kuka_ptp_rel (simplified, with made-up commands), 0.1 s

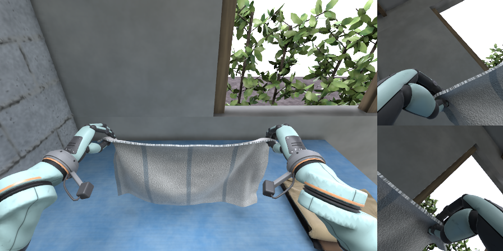R joints 31 38 -13 136 19 -83 67, 520 -213 1165, 81 0 -58, 58 0 81, 0, tips 16 33 104, 18 44 105, 3 38 105. L joints 24 31 2 132 37 -61 46, 522 207 1163, 77 -34 -54, -58 0 -82, 0, tips 13 -38 102, 18 -43 104, 7 -46 104. Torso joints 283. Base. Head 0 26. Camera 130 0 1436, 86 0 -51, 0 -100 0

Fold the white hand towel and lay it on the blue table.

R: PTP_REL {A1 -0.12, A2 -2.43, A3 1.58, A4 0.61, A5 0.25, A6 -0.32, A7 -2.82}
L: PTP_REL {A1 0.31, A2 0.34, A3 0.25, A4 0.63, A5 0.17, A6 -0.47, A7 0.53}
SET_torso({t1 -9.2})
